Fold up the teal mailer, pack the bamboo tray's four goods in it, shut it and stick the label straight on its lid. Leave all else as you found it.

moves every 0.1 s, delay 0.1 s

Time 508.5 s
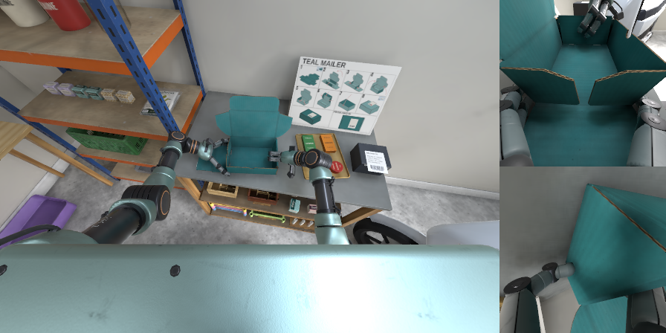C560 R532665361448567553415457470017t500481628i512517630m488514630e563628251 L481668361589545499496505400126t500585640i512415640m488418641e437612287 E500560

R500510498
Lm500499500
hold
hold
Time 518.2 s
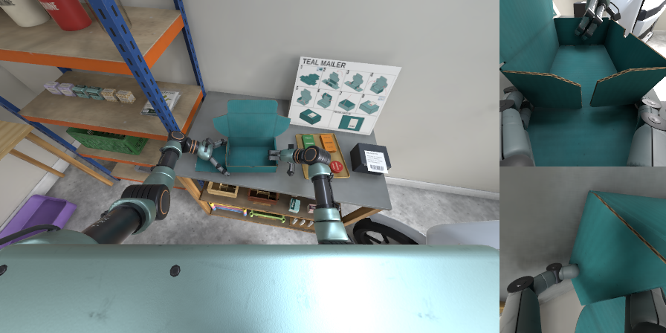C560 R531665363447568551415457469009t500487625i512514629m488513631e563628254 L481668361589545499496505400126t500585640i512418642m488423644e437612288 E500560

Lt500493503i500504502m500503501
Lt500494503m500502501
Lt500495503i500504502
Ri500495497m500493495 Lt500494503i500505502m500503501
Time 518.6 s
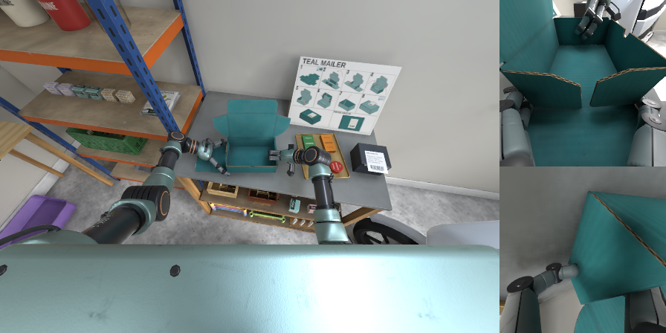C560 R531665363447567551415457468009t500487626i512513630m488512631e563628253 L481668361589545499496506400126t500585640i512418641m488422644e437612287 E500560

R498501500t500505499i500496498m500494496
R498502501501498501500t500504499i500497498m500495496 Lt500494503i500504502
Rt500503500
R498500500i500497498 Lt500492504i500507503m500505502
R498496500m500496497 Lt500491504i500508504m500506503
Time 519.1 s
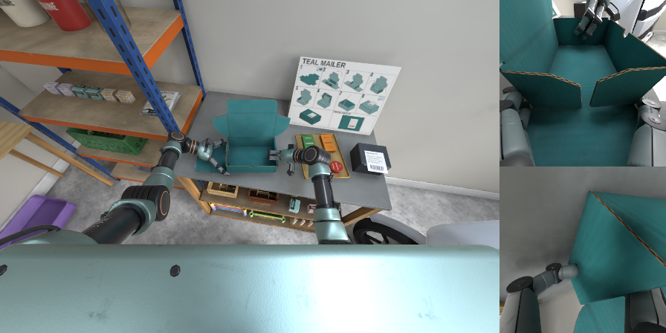C560 R531665364447568551415457468010t500486625i512514630m488512631e563628254 L481668361589545499496505400126t500585640i512417641m488422644e437612287 E500560

hold
R499511500t500503500i500498499
R499524499 Li500508504m500507503
R499524497
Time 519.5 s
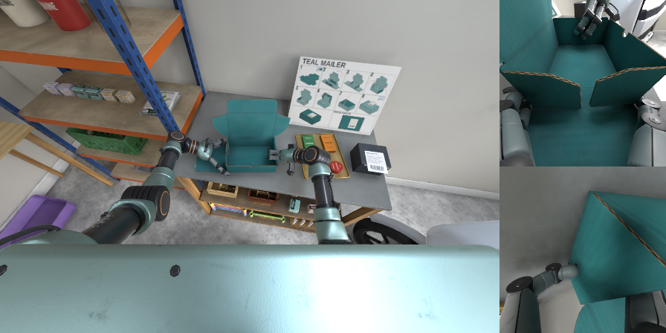C560 R531666365446567552416457467010t500487625i512515629m488513631e563628255 L481667361589545500497506400126t500584640i512417641m488422644e436612287 E500560

R499520497
R499508497t500502502
R499498497 Lt500494503m500507503
R499496498
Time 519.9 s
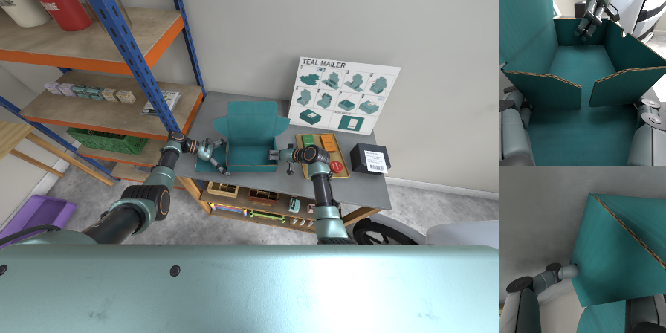C560 R531666365447568550415457468011t500486626i512515629m488513630e563627256 L481668361589545500497505400126t500583640i512418642m488422644e437612288 E500560

hold
Lt500494503i500505502m500504502
Lt500495502i500504502
R499498499 Lt500496502m500503501
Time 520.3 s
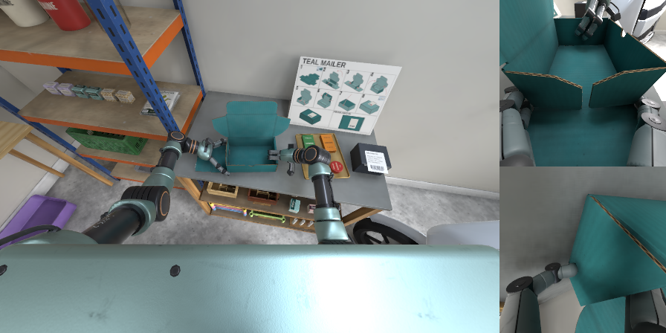C560 R531665364446568551416457467011t500485627i512514629m488513631e563628254 L481667361589545500497506400126t500584640i512419642m488422644e436612287 E500560

R499495502501499501500i500499500m500497498 Li500503502
R498496504501498501500 Li500504502
R498514503t500503499 Li500505503m500505502
R499529501 Li500506503
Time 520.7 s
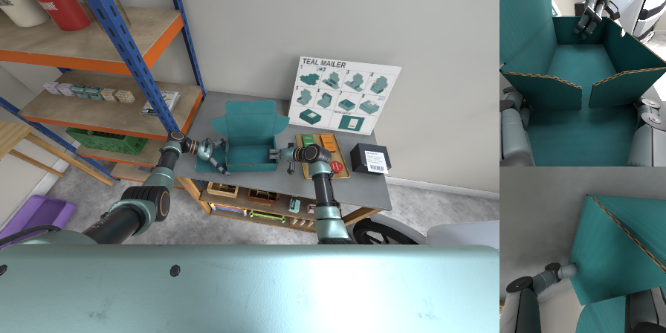C560 R531665365445567550416457466011t500485627i512514630m488513631e563627255 L481668361589545500497506400126t500584640i512417641m488422644e436612287 E500560

R500527498t500502501i500497499 Li500507503
R500522497
R500508497
R500496497i500495498 Lt500496502
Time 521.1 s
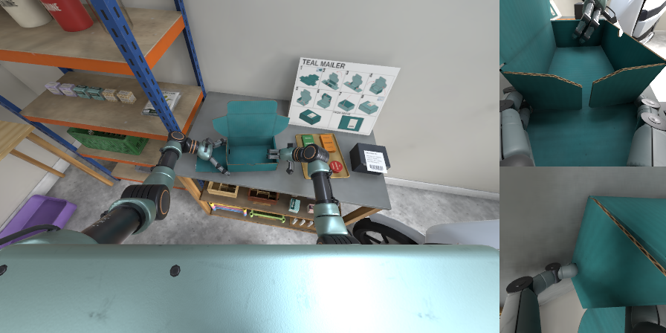C560 R531667367446568549416457467013t500485627i512517630m488513630e564627259 L481667362589545500497506400126t500584640i512418641m488422644e437612289 E500560

R500494498t500502500 Lt500495503i500506503m500505502
Ri500498499 Lt500494503
R499496498t500504498i500500501
Lm500504502
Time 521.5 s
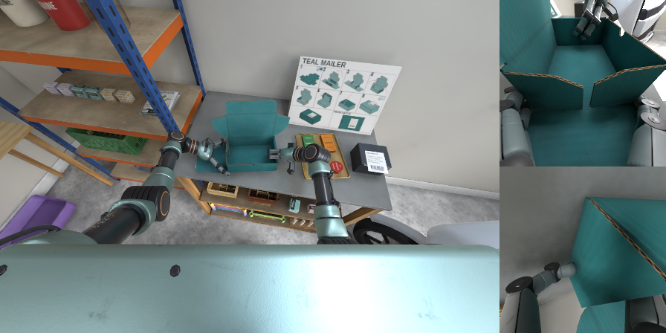C560 R531666365446568549416457467013t500483629i512514629m488512630e563627256 L481667361589545500497506400126t500584640i512419642m488423644e436612287 E500560

R498497500501500500500t500503499m500498499 Lt500496502i500503502m500502501
R498497502499501498500t500501500i500500499m500499500 Lt500499501i500501501m500501501
R499496503497502496500t500499500m500501500 Lt500501499i500500499m500499499
R498496504496502494500t500497500i500502499m500503500 Lt500503498i500499498m500498498
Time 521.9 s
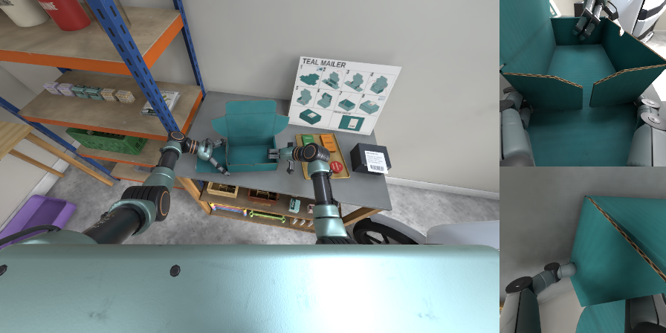C560 R531665365448570549415459468013t500483629i512514629m488512631e562627256 L481668361589545500497506400126t500584640i512417641m488422644e436612287 E500560

R498494503493502493500t500496500i500504500m500504500 Lt500504497i500497497m500497497
R499486500485502494500t500495501i500506500m500506500 Lt500505496i500495497m500494496
R500475498477501496500t500495500i500506501m500508500 L498497499t500505496i500493496m500491494
R500467496473500500500t500496500i500505501m500507500 L489490498499498501500t500503498i500496499
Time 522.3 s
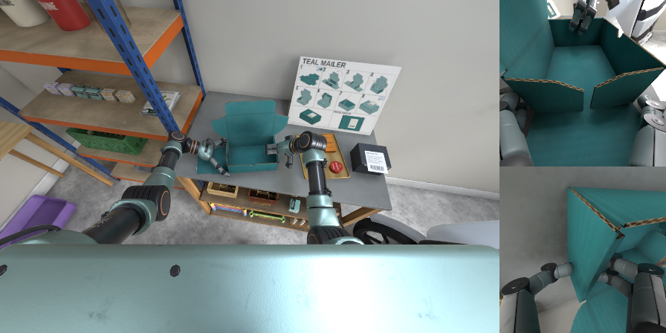C560 R530661366455581538411462477022t500479629i512518629m488517631e558625263 L482668361589545499496505400126t500589637i512414638m488418641e437612287 E500560

R499462494472498505500t500498500 L480483497498496502500i500498499m500494497
R492461489476494511500i500502501 L476480496497495502500i500499500
R483463485482490516500 L476479496497496503500
R473468481491487520500 L476478495498496504500
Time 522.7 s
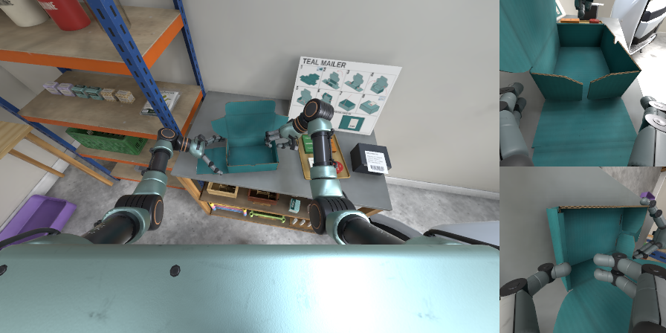C560 R527646362446584504416446488030t500476629i512522630m488523631e560617281 L473661360588548502502502400126t500591635i512411637m488411637e432615281 E500560

R465472479498485523500 L475475495498497506500
R461474478501483525500 L474472493498498509500
R464476481502485524500 L476471492499499511500
R478485488501491515500 L486482494500500508500
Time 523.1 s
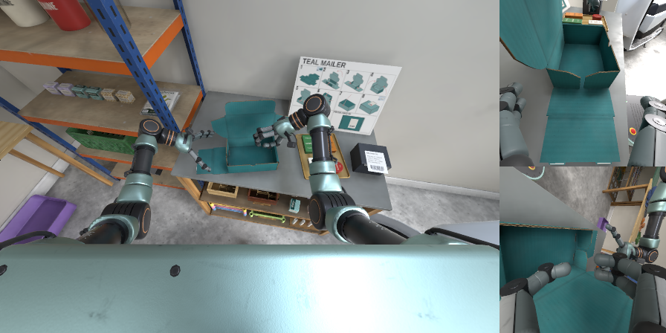C560 R512633353422561485443422474030t500476629i512522630m488523631e560616284 L462650358582558505506500400126t500591635i512410637m488411637e425616276 E500560

L497494498
hold
hold
hold
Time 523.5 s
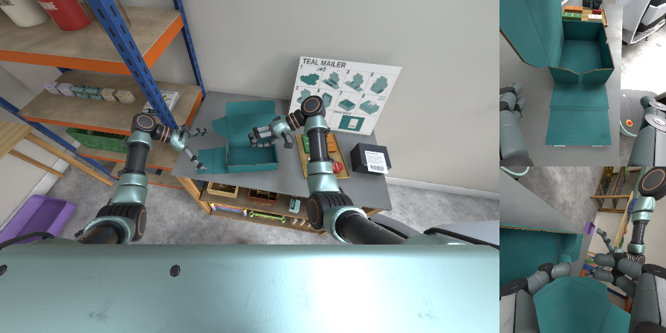C560 R508631351418555481451417471030t500476629i512522630m488523631e558616283 L460648357579562504506500400126t500591635i512410637m488411637e422616275 E500560

hold
Lt500498501i500501501m500501501
Lt500495504i500505503m500505503
Lt500489507i500510507m500510507
Lt500487508i500514508m500513508
Lt500488507i500512507m500511507
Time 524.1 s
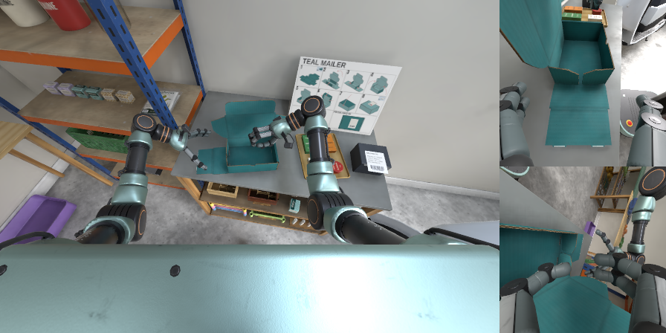C560 R508631351418555481451418471030t500476629i512522630m488523631e558616283 L460648357579561504506500400126t500584640i512416641m488416641e422616275 E500560

Lt500493504m500508504
Lm500504502
hold
hold
Rt500498503i500503503m500503503
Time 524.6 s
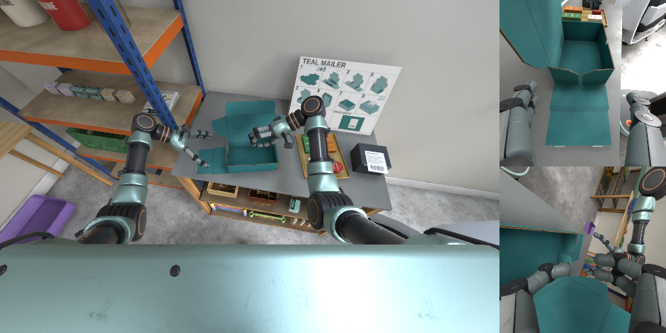C560 R508631351418555481451418471030t500476629i512522630m488523631e558616284 L460648357579561504506500400126t500575645i512426646m488426646e422616275 E500560

Rt500490510i500515512m500514512
Rt500468518i500533517m500533517
Rt500457514i500542513m500542513
Rt500464507i500537505m500537505
hold
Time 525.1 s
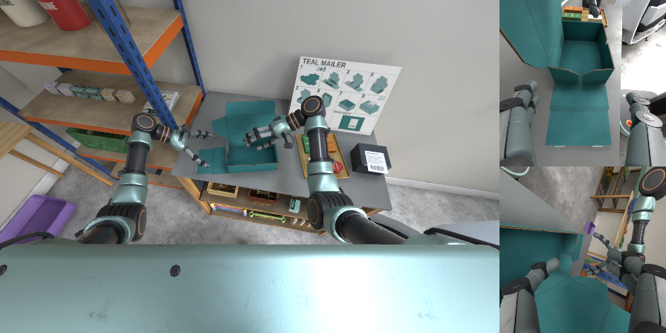C560 R508631351418555481451418471086t500449647i512551647m488552648e558616284 L460648357579561504506500400126t500575645i512426646m488426646e422616275 E500560

Rt500489498i500510499
Ri500503499
Lt500499500i500501500m500501500
R497505499500499500500 L499498499503504503500t500491500i500510500m500510500
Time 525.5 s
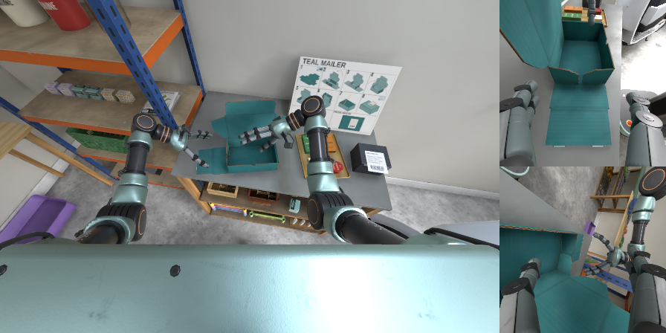C560 R508631351418555481451418471126t500426646i512574647m488574647e558616284 L460648357579561504506500400126t500575645i512426646m488426646e422616275 E500560

R493515498500498500500 L498498498509510507500t500488500i500513500m500512500
R491521498 L498499498513513510500t500489500i500512500m500512500
R491524498500498500500 L498500497514515511500t500491500i500511500m500511500
R494525498 L498499497513515511500t500493500i500512500m500512500
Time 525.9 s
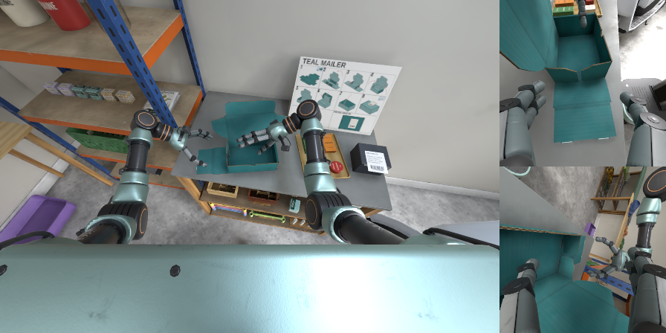C560 R506637350419555480452417471126t500425646i512574646m488574647e557616283 L459648356574568502493511401109t500564646i512438647m488438647e423616276 E500560

R498526499 L498499498513515511500t500494500i500512500m500512500
R500523499 L498500498513515511500t500494500i500511500m500511500
R501519499 L498500498513516511500t500493499i500512494m500512495
R501515499 L498501498512516510500t500492499i500512490m500512491
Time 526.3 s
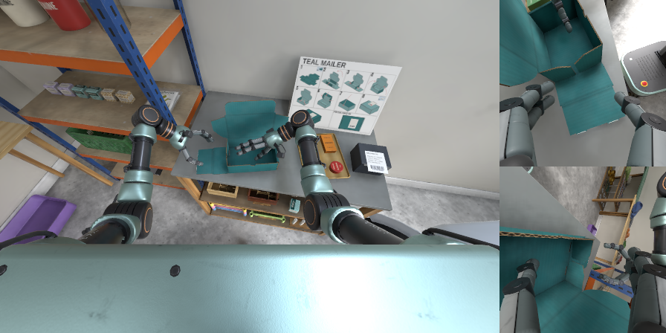C560 R504648350419554478452417470126t500425646i512574646m488574647e556616283 L457648356562579502468527409088t500556646i512451647m488451647e426617276 E500560

R501512499 L497501498511517510500t500492500i500513485m500513486
R501510499 L497501499511518510500t500491497i500511489m500511488
R500513499 L496501500511518510500t500491493i500504493m500504493
R498513498t500495498 L496503501509518509500t500491490i500503497m500503496
